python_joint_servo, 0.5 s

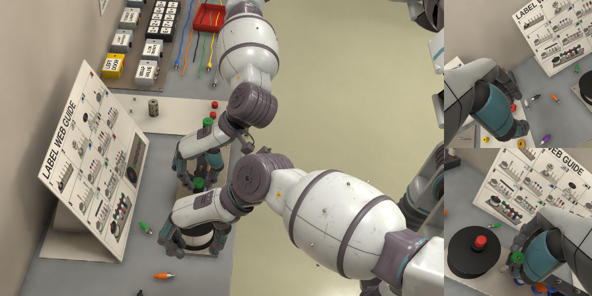R joints 90 19 -101 115 38 -88 102, 564 118 968, 0 0 -100, 100 -2 0, 19, tips 22 37 153, 33 75 154, 9 77 154. L joints 85 88 -84 129 55 -57 52, 535 404 1075, 0 -1 -100, -100 -1 0, 44, tips 21 -26 153, 30 -90 155, 6 -90 154. Torso joints 552. Base. Camera 438 1240 2088, 5 -74 -67, -100 -8 2
right.servo_j([1.563, 0.338, -1.768, 2.000, 0.656, -1.535, 1.788])
right.gripper.move(0.019)
right.move_thumb(0.022, 0.037, 0.153)
right.move_index(0.033, 0.075, 0.154)
right.move_middle(0.009, 0.077, 0.154)
left.servo_j([1.478, 1.543, -1.459, 2.258, 0.962, -0.989, 0.910])
left.gripper.move(0.044)
left.move_thumb(0.021, -0.026, 0.153)
left.move_index(0.030, -0.090, 0.155)
left.move_middle(0.006, -0.090, 0.154)
torso.move(0.552)
base.move(0.000, 0.000, 0.000)

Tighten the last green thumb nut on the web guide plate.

right.servo_j([1.540, 0.291, -1.738, 1.969, 0.682, -1.687, 1.948])
right.gripper.move(0.004)
right.move_thumb(0.024, 0.061, 0.145)
right.move_index(0.031, 0.064, 0.150)
right.move_middle(0.008, 0.065, 0.149)
left.servo_j([1.480, 1.543, -1.457, 2.260, 0.962, -0.991, 0.911])
left.move_thumb(0.022, -0.025, 0.153)
